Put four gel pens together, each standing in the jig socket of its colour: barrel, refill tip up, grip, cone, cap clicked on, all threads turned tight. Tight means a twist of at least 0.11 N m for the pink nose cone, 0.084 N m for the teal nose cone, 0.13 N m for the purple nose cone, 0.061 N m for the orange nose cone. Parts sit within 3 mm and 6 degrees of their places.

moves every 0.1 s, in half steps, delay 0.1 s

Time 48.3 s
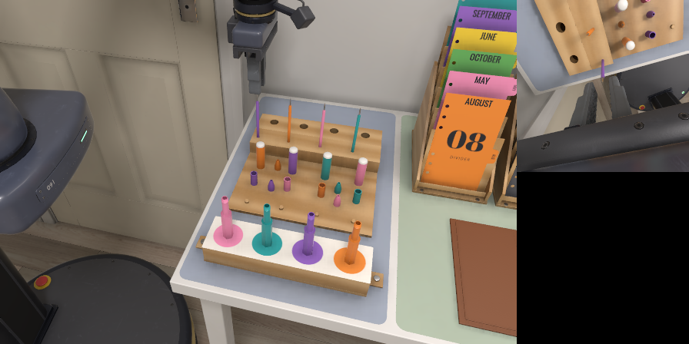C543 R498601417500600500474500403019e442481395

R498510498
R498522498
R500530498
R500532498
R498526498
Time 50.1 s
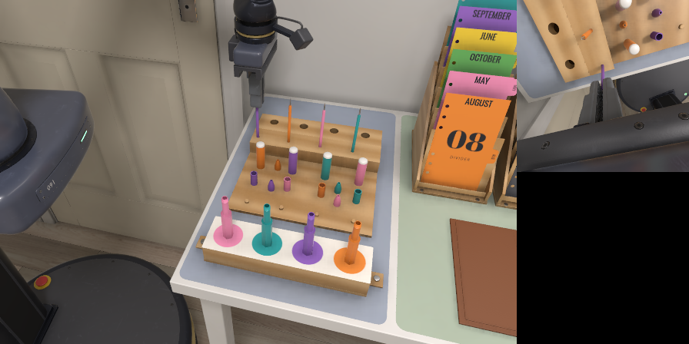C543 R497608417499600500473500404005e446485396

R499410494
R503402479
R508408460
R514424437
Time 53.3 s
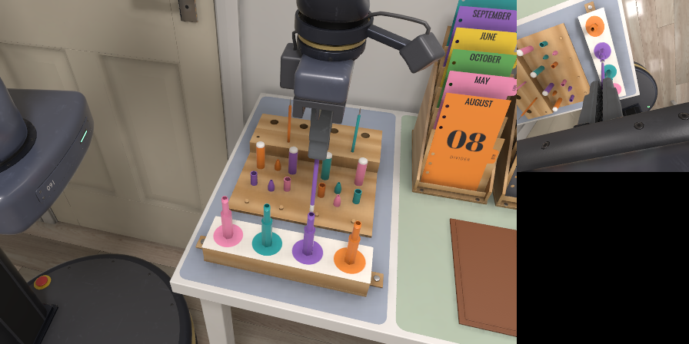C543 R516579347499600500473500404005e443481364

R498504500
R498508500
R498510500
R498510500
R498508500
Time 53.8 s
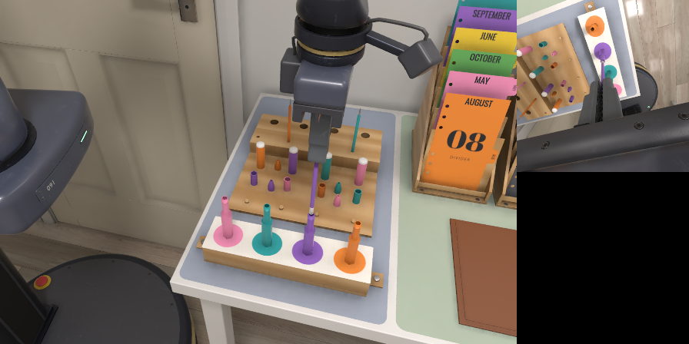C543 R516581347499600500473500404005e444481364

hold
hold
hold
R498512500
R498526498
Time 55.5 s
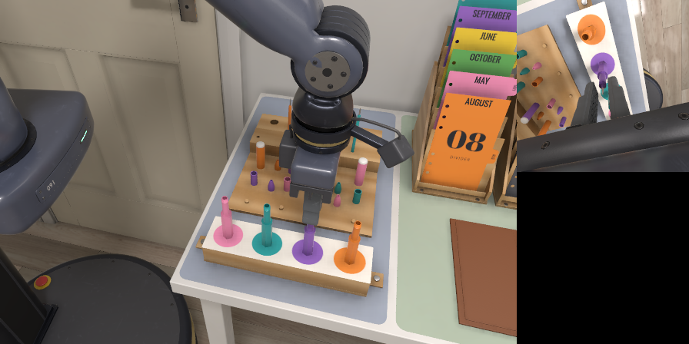C543 R516606347499600500473500404017e455491361

hold
hold
hold
hold
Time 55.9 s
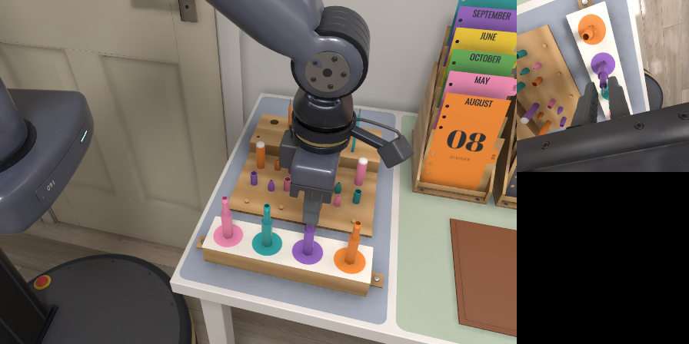C543 R516606347499600500473500404017e455491361

hold
R498480498
R498458500
R499432506
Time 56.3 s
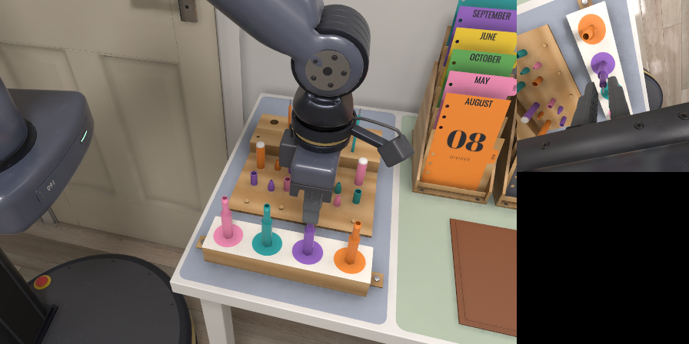C543 R516605347499600500473500404017e455490361

R497414517
R494416541
R495436568
R494468590
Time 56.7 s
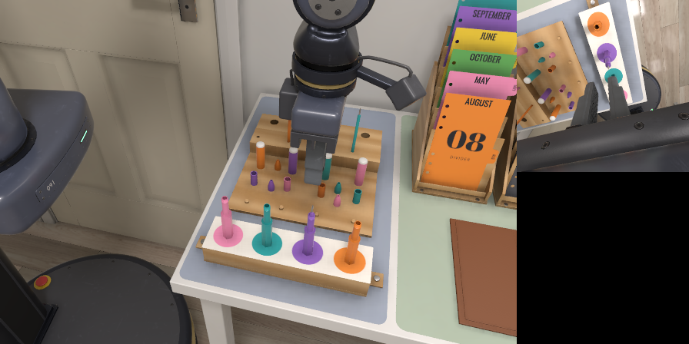C543 R516589352500600500473500404017e447483365

R494494602
R494512604
R494518600
R494522600
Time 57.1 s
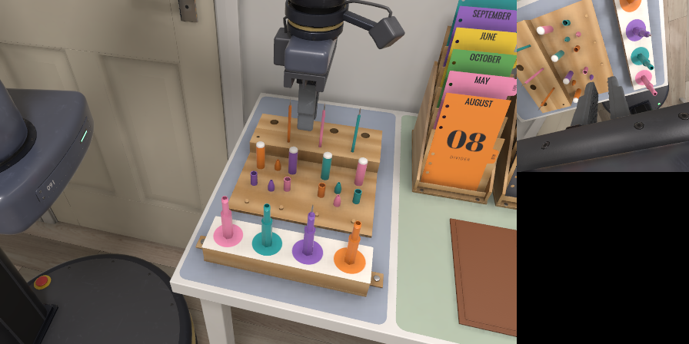C543 R515586373499600500473500404017e445480374

R494522600
R492522601
R493522594
R495524584
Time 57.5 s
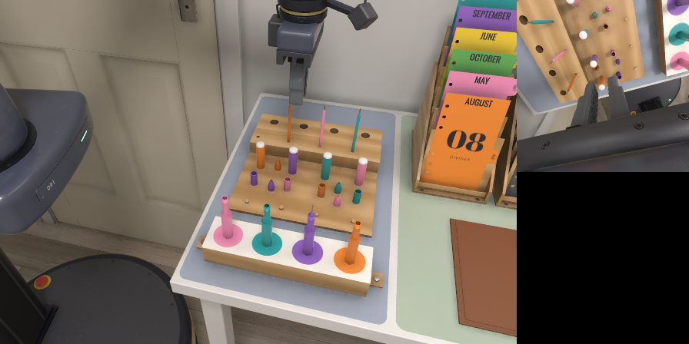C543 R513591395499600500473499404017e446482384

R495524570
R496524549
R497524533
R499524518
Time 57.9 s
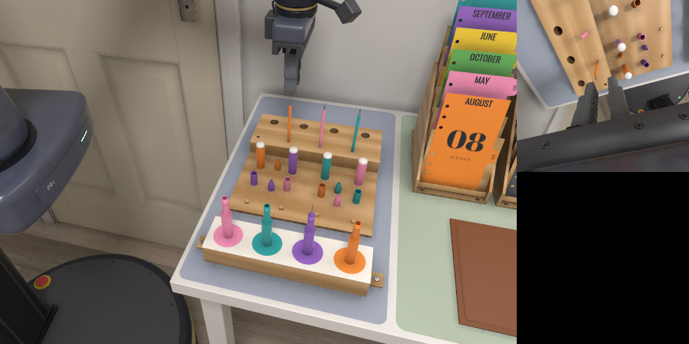C543 R513596410499600500473499404017e449485392

R499518504
hold
hold
R498498498
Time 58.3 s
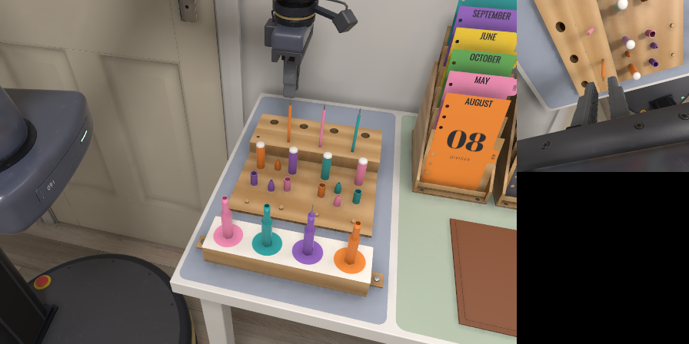C543 R513601413499600500473500404017e451487394

hold
R498500498
R498510498
R498522498
R500530498
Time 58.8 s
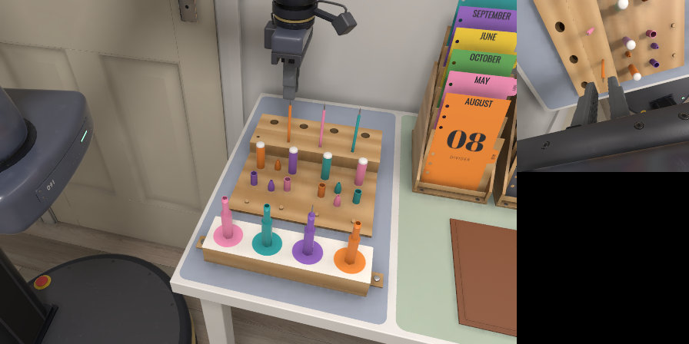C543 R512602413499600500473500404017e451488394

R500532498
R498526498
R498516498
R498506498
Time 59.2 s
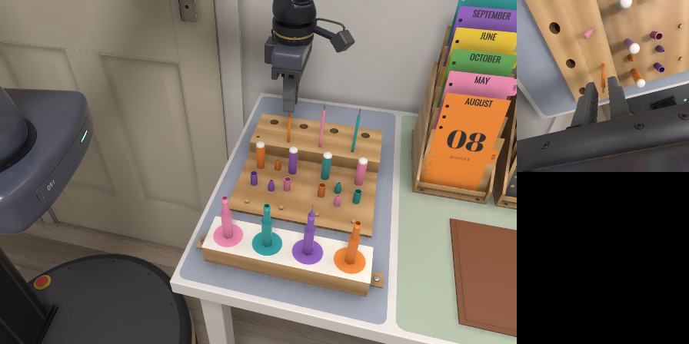C543 R512609413499600500473500404017e454491395

hold
R498498498500500498490
hold
hold
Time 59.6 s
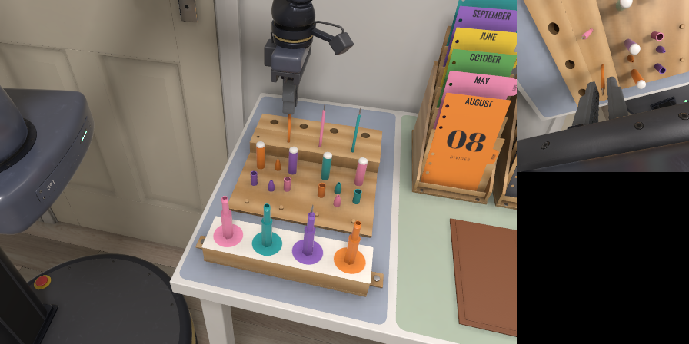C543 R512609413500600500473500404010e455491395

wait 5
R499498496
hold
hold
hold
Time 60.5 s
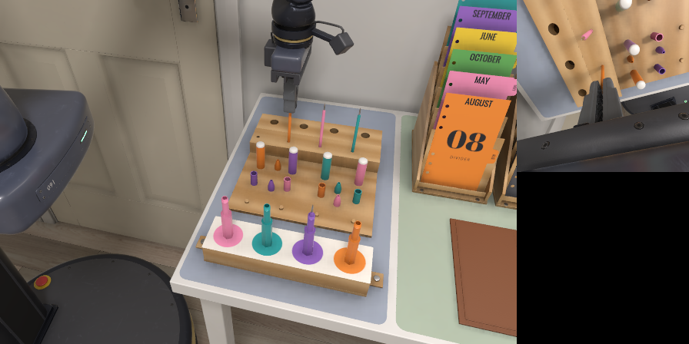C543 R513609413500600500473500404005e455491395

R498482498
R498460498
R498432498
R501410494
R503402479
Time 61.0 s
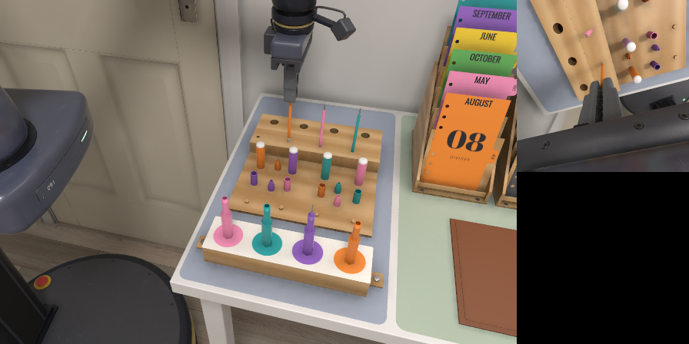C543 R513601413500600500473500404005e451487393

R506406461
R514422437
R519444418
R523464405
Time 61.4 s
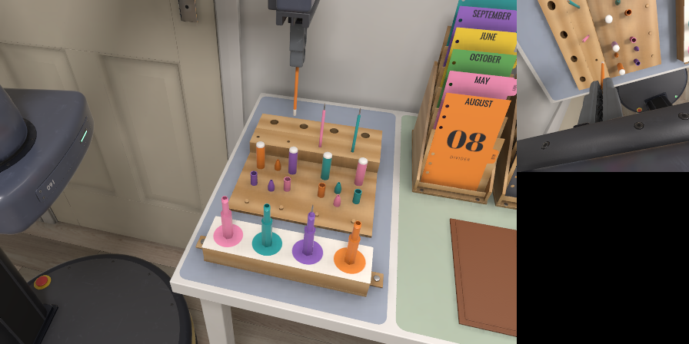C543 R515582405500600500473500404005e443480387

R524480399
R524490397
R524492399
R524490397500500500500
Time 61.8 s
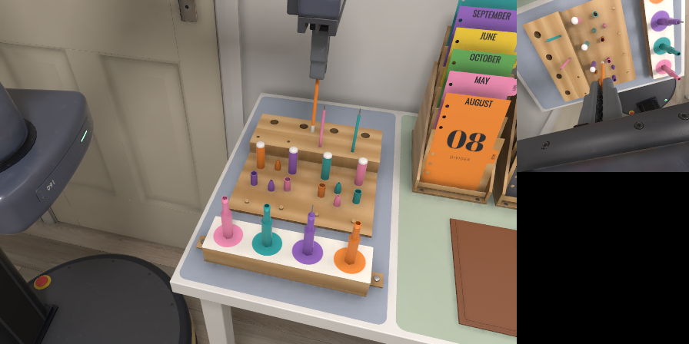C543 R521576383500600500473500404005e445480379

R524492397
R524494399
R523494405
R519498418
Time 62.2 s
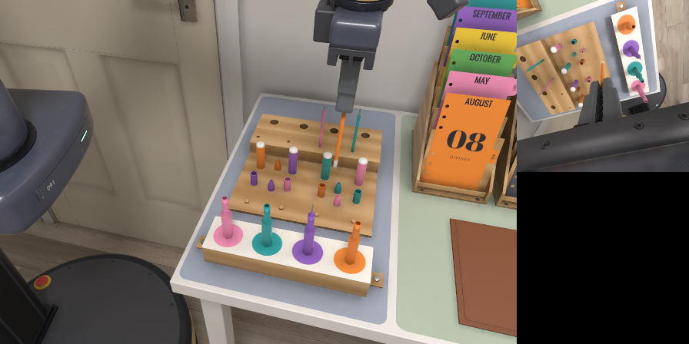C543 R527575361500600501473501404005e449484369

R515504429
R512510445
R508516462
R503516479
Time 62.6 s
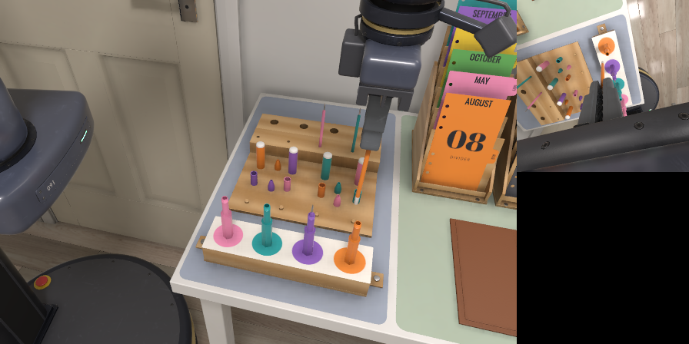C543 R531576345500600501474501404005e453488362

R499516494
R498508500
hold
hold
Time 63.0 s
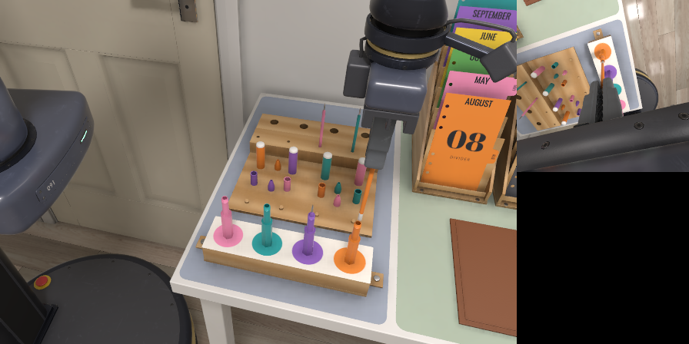C543 R532579343500600501474500404005e455490361

hold
hold
hold
R496498503
hold
R498498500
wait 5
R498502500
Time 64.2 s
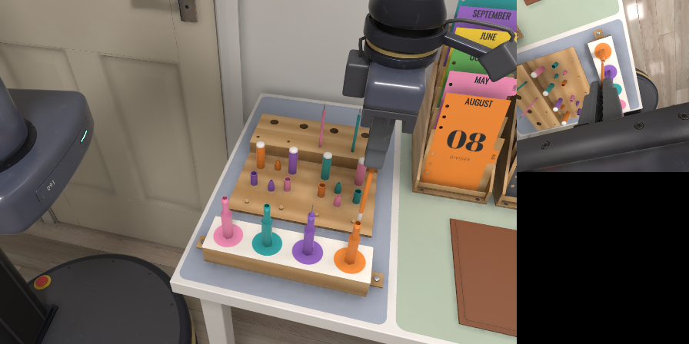C543 R531579343500600501473500404005e454490361

R496504501
R496508499
R498510498
R498510500
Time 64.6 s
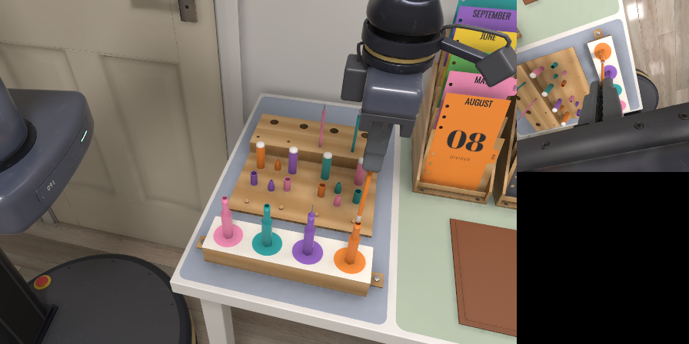C543 R531581343500600500473500404005e455490361

R498506500
R498502500
hold
hold
R498510498
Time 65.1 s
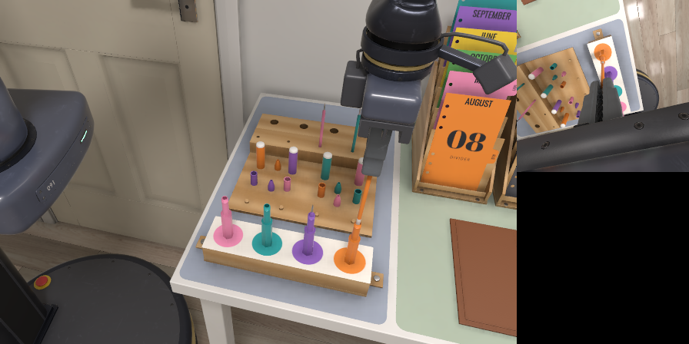C543 R531582343500600500473500404005e455491361

R498526498
R498546500
R496558501
R498564500
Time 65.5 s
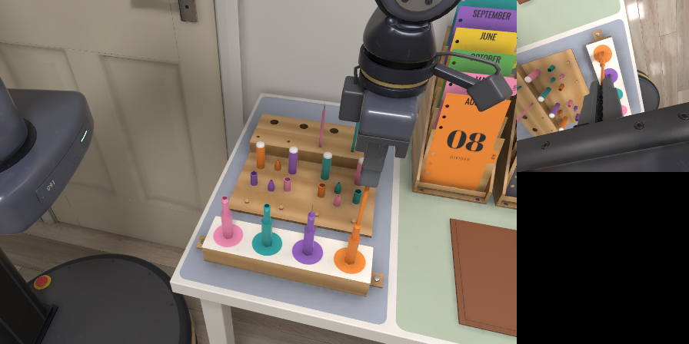C543 R531588343500600501473500404005e457492360

R498562500
R498554500
R498542500
R498528500
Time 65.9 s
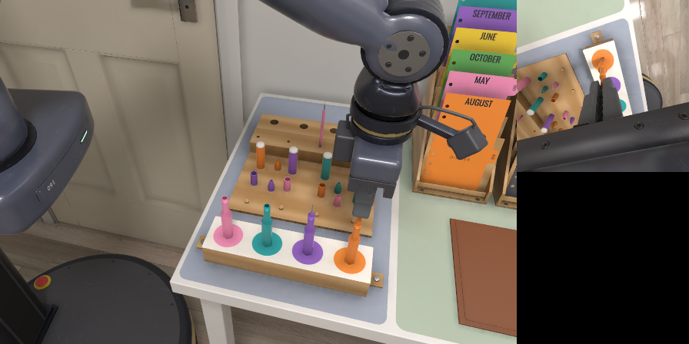C543 R531602343500600501473500404005e461498359

R498518500500500500512
hold
R498502498
hold
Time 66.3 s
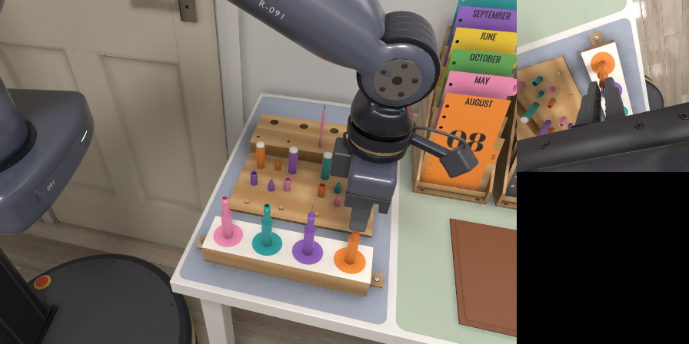C543 R531606343499600500473500404014e463500359

hold
R498498500
hold
hold
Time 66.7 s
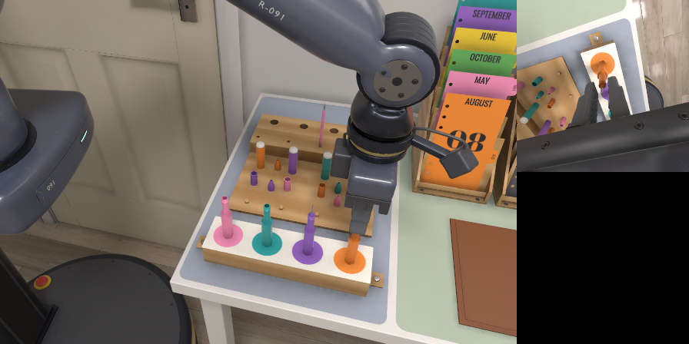C543 R531606343500600500473500404017e463500359

hold
R498480500
R498458500
R497432507
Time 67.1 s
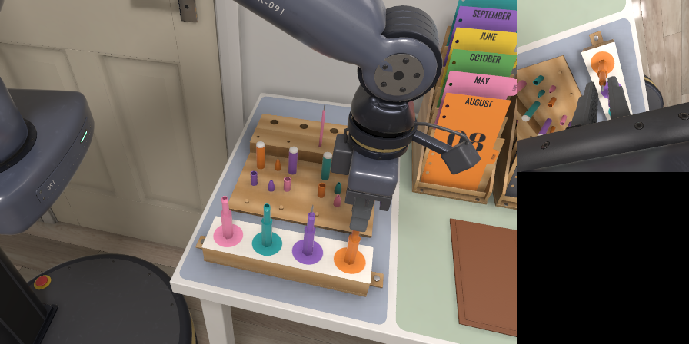C543 R531604343500600500473500404017e463499359

R497416517
R496418541
R495432570
R494466590
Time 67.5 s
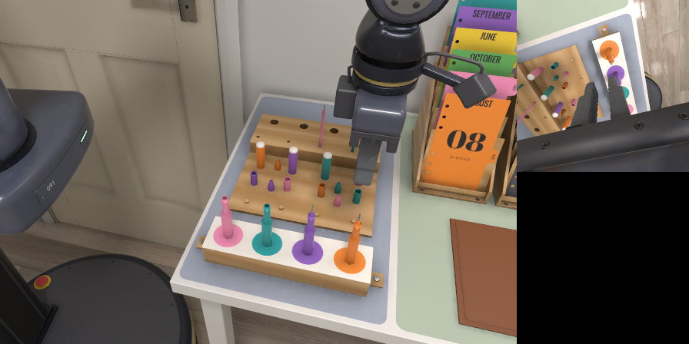C543 R531589348500600500473500404017e457492362

R494494600
R494512602
R494520602
R492522605
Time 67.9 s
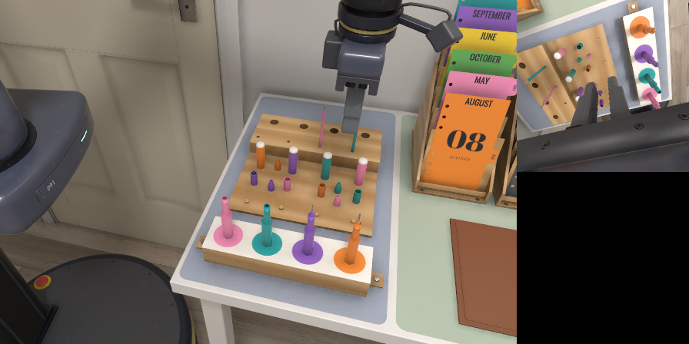C543 R530586371499600500473500404017e455488372

R494522600
R494522600
R493524594
R495522582
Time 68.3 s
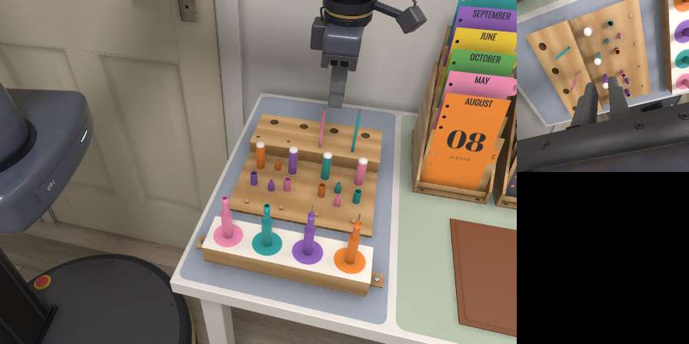C543 R528592394499600500473500404017e456490383

R495522568
R496524551
R497526535
R499522516
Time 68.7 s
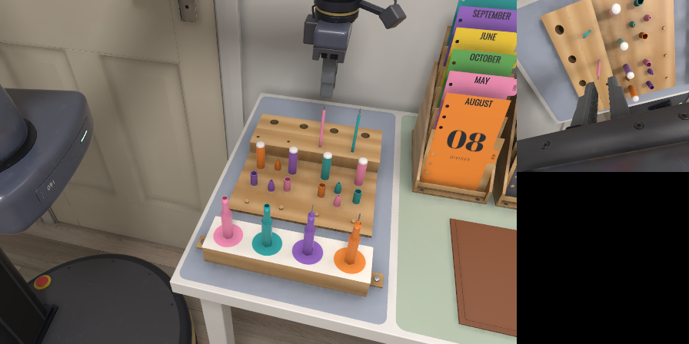C543 R528597408499600500473500404017e458493390

R498516502
R498508498
hold
R498498498
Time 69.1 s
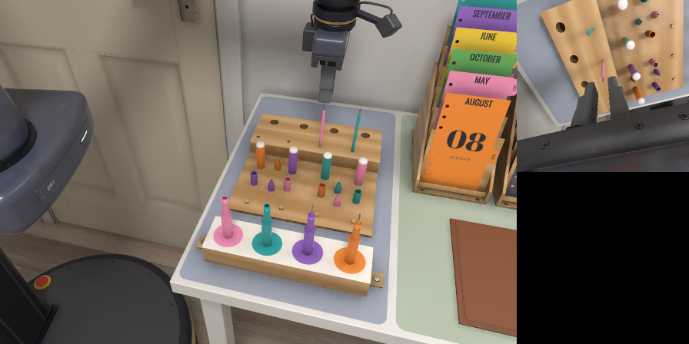C543 R528601409499600500473500404017e459495392

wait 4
R497498496
hold
hold
hold
R498510500
R498522500
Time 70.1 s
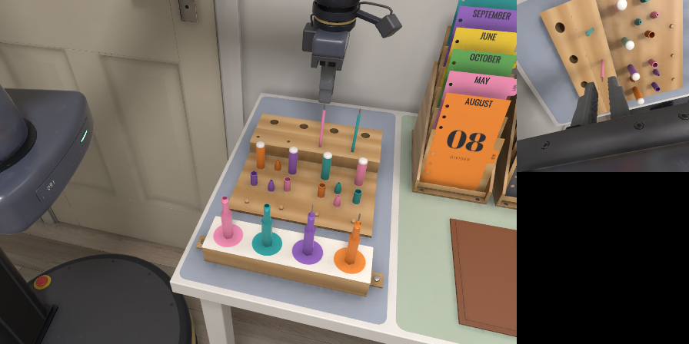C543 R528601409499600500473500404017e459495392

R498532498
R498530498
R498526498
R498516498
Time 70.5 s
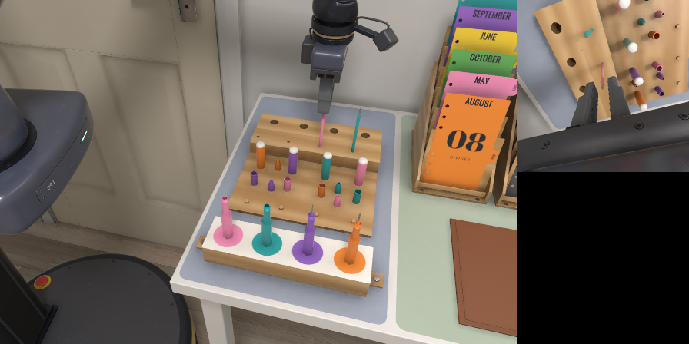C543 R528607409499600500473500404017e461498392

R498506498
hold
R498498498500500500490
hold
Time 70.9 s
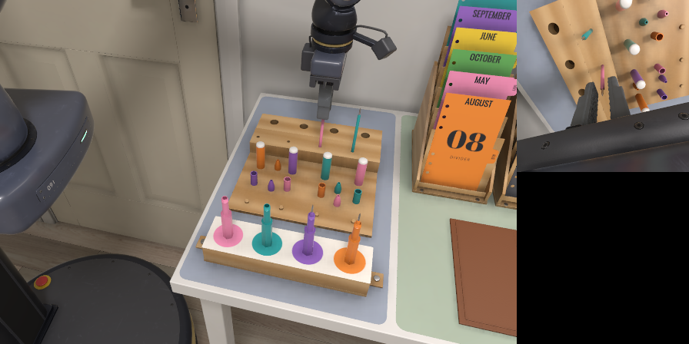C543 R528609409499600500473500404017e462499392

hold
hold
hold
hold
R498482498
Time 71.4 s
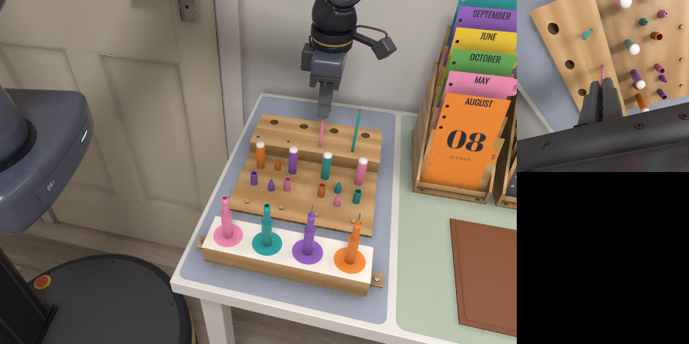C543 R527609409499600500473500404005e462499392

R498462498
R498434498
R497414496
R488404486
